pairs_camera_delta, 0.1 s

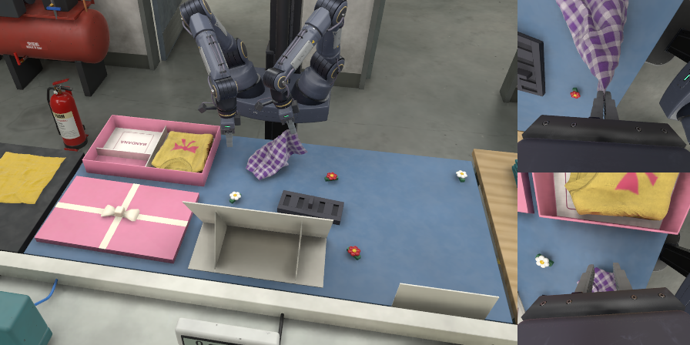R -107 -120 1714, 3 73 69, -5 -68 73, 34. L 125 -158 1706, 30 69 65, -3 -68 73, 2. Base. Camera 1213, 0 -73 -69

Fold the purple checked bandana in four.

R: position x=+17 y=+17 z=+11 rotation rx=+0.1 ry=-1.4 rz=+0.0 | L: position x=+16 y=+11 z=+13 rotation rx=+0.1 ry=-0.7 rz=+0.0 grip=-2 | base forward=+0 left=+0 turn_left=+0.0
